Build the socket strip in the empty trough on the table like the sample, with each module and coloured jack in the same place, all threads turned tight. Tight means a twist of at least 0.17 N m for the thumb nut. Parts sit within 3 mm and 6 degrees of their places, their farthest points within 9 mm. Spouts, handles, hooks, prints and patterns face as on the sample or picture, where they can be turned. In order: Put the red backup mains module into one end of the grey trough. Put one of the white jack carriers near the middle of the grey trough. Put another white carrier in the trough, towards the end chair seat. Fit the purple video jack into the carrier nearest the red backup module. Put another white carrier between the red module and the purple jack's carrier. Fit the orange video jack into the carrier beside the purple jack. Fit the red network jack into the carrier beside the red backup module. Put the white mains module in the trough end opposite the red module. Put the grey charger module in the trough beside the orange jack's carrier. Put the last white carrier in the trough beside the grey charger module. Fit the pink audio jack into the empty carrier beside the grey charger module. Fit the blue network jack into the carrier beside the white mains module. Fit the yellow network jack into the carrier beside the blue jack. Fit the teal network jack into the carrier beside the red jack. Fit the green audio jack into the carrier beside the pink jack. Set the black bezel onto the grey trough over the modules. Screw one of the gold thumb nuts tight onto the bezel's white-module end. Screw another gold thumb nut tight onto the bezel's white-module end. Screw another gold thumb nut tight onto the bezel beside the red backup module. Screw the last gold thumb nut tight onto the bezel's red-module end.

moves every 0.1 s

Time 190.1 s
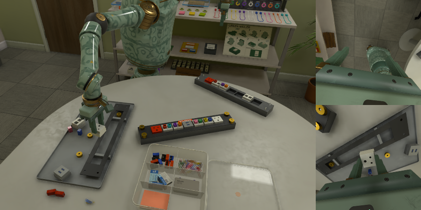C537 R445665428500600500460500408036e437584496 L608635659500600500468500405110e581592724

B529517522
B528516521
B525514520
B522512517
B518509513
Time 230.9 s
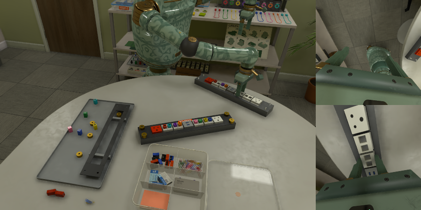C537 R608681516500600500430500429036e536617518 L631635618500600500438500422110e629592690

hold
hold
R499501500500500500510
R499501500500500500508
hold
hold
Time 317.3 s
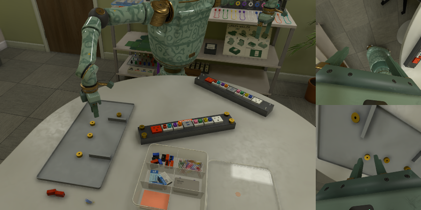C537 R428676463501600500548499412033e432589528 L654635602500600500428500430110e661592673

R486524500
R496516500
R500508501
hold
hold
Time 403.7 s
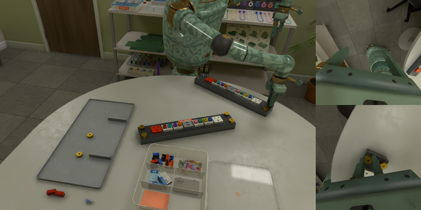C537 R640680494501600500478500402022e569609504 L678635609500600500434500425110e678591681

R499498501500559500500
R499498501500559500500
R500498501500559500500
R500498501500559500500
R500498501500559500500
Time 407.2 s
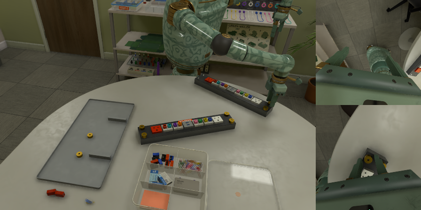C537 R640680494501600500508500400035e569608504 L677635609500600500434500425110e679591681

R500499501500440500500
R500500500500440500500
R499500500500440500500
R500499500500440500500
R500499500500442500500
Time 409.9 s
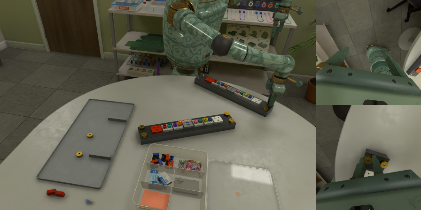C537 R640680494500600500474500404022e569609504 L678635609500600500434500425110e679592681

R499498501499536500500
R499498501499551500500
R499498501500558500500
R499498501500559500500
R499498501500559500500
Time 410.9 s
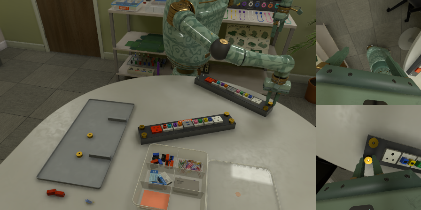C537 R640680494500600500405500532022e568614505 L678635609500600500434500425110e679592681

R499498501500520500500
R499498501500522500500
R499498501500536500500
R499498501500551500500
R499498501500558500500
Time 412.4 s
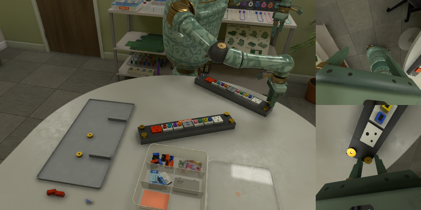C537 R639680494501600500499500600035e568618506 L677635609500600500434500425110e679592681

R500499500500447500500
R499500500500444500500
R499499500500443500500
R499499501500443500500
R500499500499443500500
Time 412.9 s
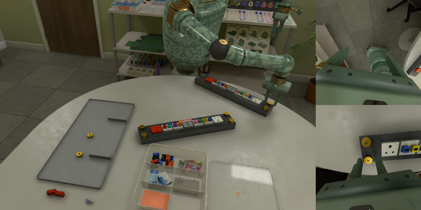C537 R639680494501600500414500551035e568614505 L677635609500600500434500425110e679592681

R500500500499444500500
R499500500500444500500
R499499501500443500500
R500499501500443500500
R500499500500443500500
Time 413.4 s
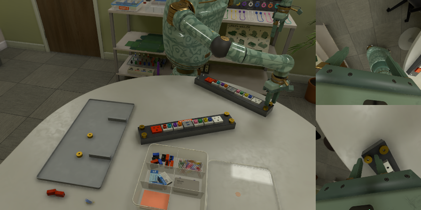C537 R639680494501600500413500450035e569611504 L677635609500600500434500425110e679592681

R500499500500443500500
R499500500500443500500e501498500
R499499500500443500500
R499499501500443500500
R500499501500443500500
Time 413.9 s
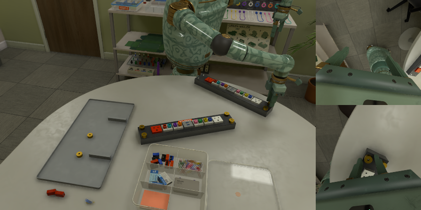C537 R639680494501600500502500400035e569608504 L677635609500600500434500425110e679591681

R500500500500444500500
R500500500500444500500
R500499500500443500500
R500499500500443500500
R499500500500443500500
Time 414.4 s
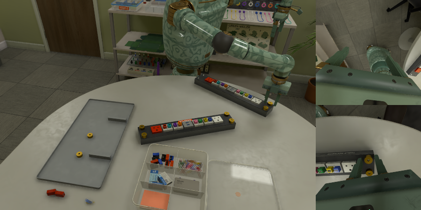C537 R640680494501600500588499452035e570606504 L677635609500600500434500425110e679591681

R499500500500444501500
R500500500500452501500
R500499501500462500500
R499499501500478500500
R499499500500492500500
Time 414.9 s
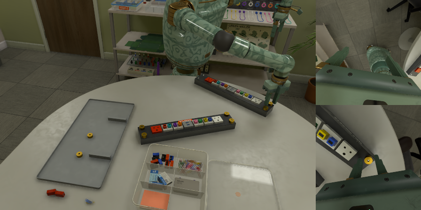C537 R640680494500600500596500527035e571604504 L677635609500600500434500425110e679591681

R500500500
hold
R500500500500503500480
R500499500500514500500
R499499500500528500500
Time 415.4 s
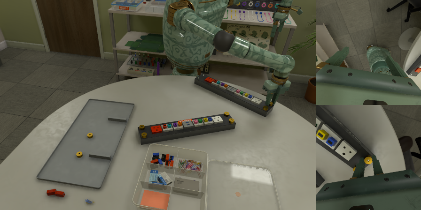C537 R640680494500600500598500520022e571604505 L677635609500600500434500425110e679591681

R499499500500542500500
R499499500500552500500
R499498500500556500492e497507499
R499498500500557500500
R499498500500558500500
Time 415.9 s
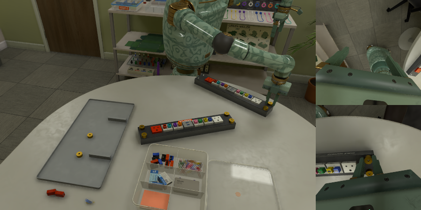C537 R640680494500600500575500434022e570607504 L678635609500600500434500425110e679592681

R499498501500557500500
R499498501500557500500
R499498501500556500500
R499498501499556500500
R499498501499557500500
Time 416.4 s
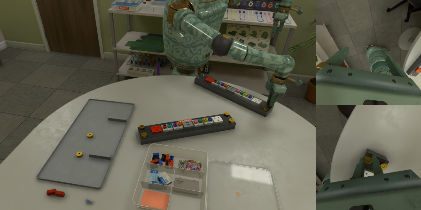C537 R640680494500600500490500401022e569609504 L678635609500600500434500425110e679591681

R499498501500557500500
R499498501500557500500
R499498501500557500500
R499499501500500500500
hold
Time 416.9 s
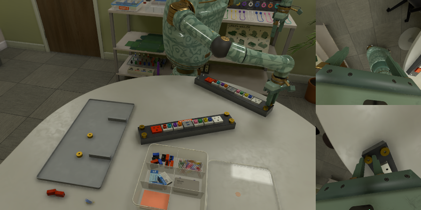C537 R640680494501600500418500442023e569611505 L677635609500600500434500425110e679591681

hold
hold
hold
R500499500500501500500
R500499500500512500500
R500499500500524500500
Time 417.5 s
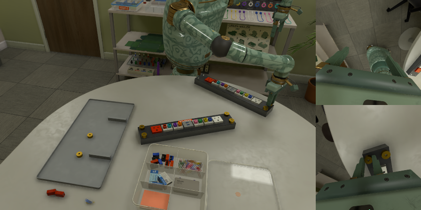C537 R640680494500600500421500439022e569611505 L677635609500600500434500425110e679592681

R500499500500532500500
R500499500500534500500
R499499501500532500500
R499499501500527500500
R500499500500516500500
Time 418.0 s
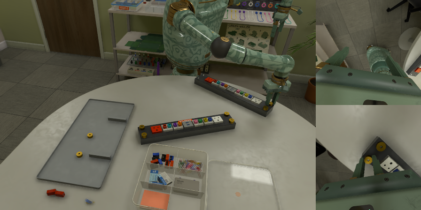C537 R640680494500600500401500490023e569612505 L677635609500600500434500425110e679592681

R500499500500507500500
hold
hold
R500499500500501500510
hold
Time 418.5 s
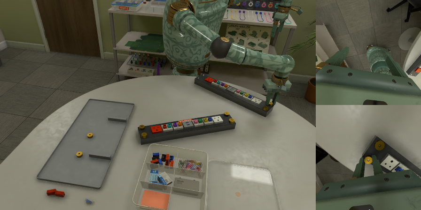C537 R640680494500600500400500495022e569612505 L677635609500600500434500425110e679592681

hold
R499500500
R499499500
R499494500
R500487501
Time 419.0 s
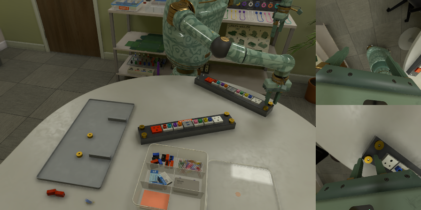C537 R640679493500600500400500496032e569612505 L677635609500600500434500425110e679592681

R500481501
R499478500499499500500
R499481500
R499487500500500500500
R500494500
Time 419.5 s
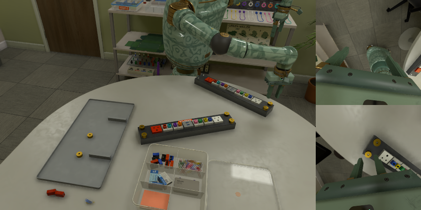C537 R639670494500600500400500495032e568607503 L677635609500600500434500425110e679591681

hold
hold
R499499501
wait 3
B496497502
B489491505
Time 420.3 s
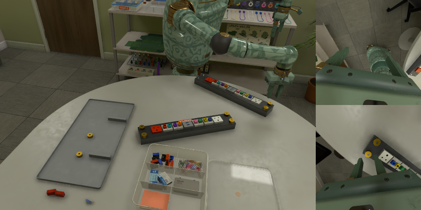C537 R639670494500600500400500495032e567606503 L677635609500600500434500425110e678592682

B480484509
B473477513
B467472516
B462468519
B458465521
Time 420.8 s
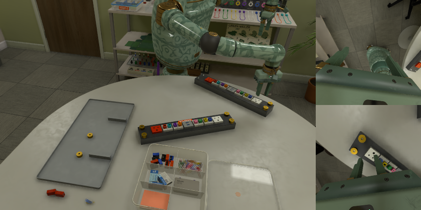C537 R626670499500600500400500490032e554606504 L658635616500600500438500421110e655592689

B456463522
B455462522
B456463521
B458464521
B462467519
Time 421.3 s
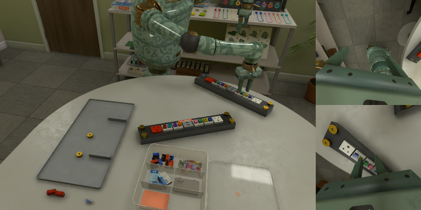C537 R605670506500600500402500482032e533606505 L627635626500600500445500417110e619592697

B466472516
B472477513
B480483510
R501500500 B488490506
B494496503
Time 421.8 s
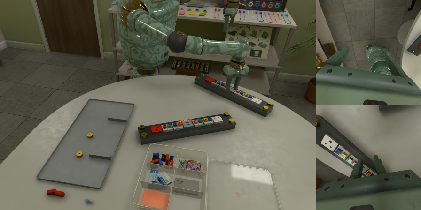C537 R593670509501600500403501478032e521606505 L609635629501600500449500414110e598592701

B493494502
B486487504
B477478507
B470471509
B465466511
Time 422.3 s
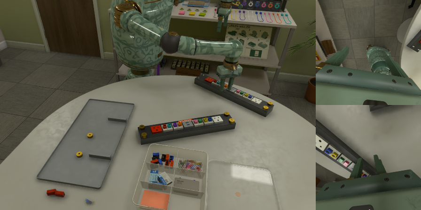C537 R583670509500600500403500476032e511606503 L597635629500600500450500413110e584591700

B463465512
B464466511
B467469510
B474475508
B482483505
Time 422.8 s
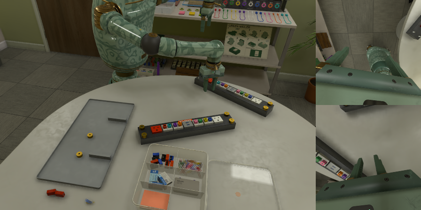C537 R563670507501600500404501472032e491606499 L572635628501600500454500411110e557591699

B492492502
hold
hold
hold
hold
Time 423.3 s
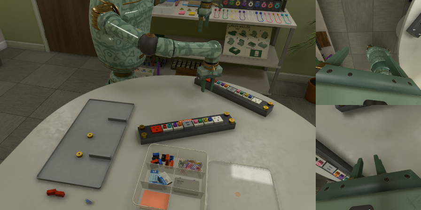C537 R561670507500600500404500472032e489606498 L570635628500600500454500411110e554592698

hold
hold
R491500495500498500500
R480500487500495500500
R466501478500491500500
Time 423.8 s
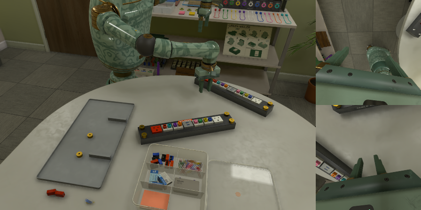C537 R557670504500600500405500468032e485606495 L570635628500600500454500411110e554592698

R455502471500487500500
R449502467501484500500
R446502465501481501500
R445502465500479501500
R445502465500479501500
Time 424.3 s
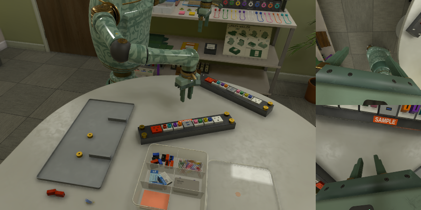C537 R531671487501600500419500441032e459604478 L570635628500600500454500411110e554592698

R445502464500479501500
R445503464501479501500
R445503465501479500500
R446502465500479500500
R446502465500479501500
